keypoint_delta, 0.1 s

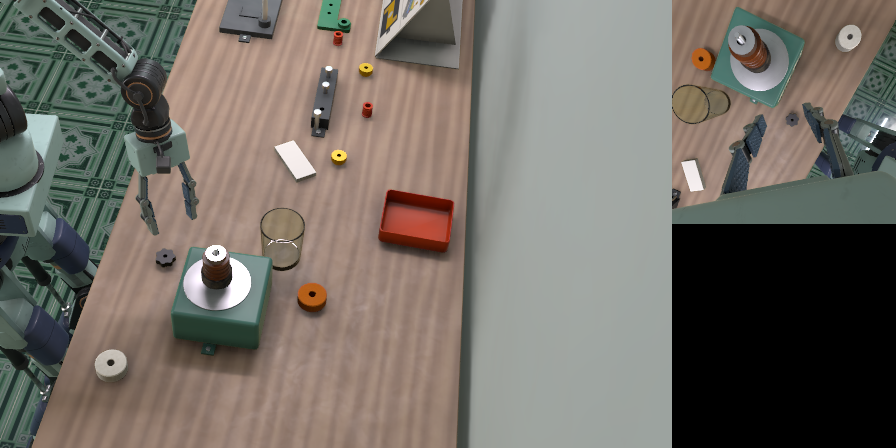R -219 1321 1119, 12 97 -20, -84 -1 -55, 66. Base. Camera 2388, 5 76 64, 100 -7 0

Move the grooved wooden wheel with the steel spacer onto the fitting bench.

R521468486513493475509492481 B500500500
